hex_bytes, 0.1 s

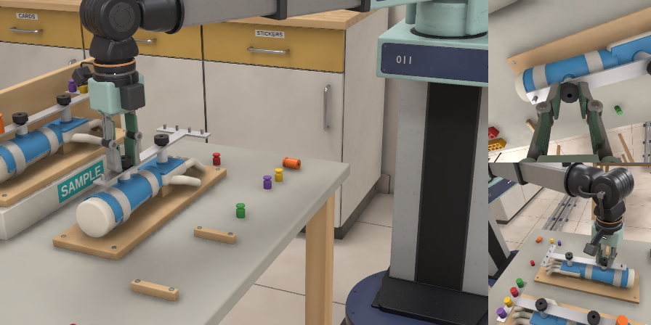R -202 418 1087, 0 100 0, 66 0 75, 24. Camera 516, -1 37 93, 100 2 0

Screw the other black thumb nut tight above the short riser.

800800800802801AA0FF9
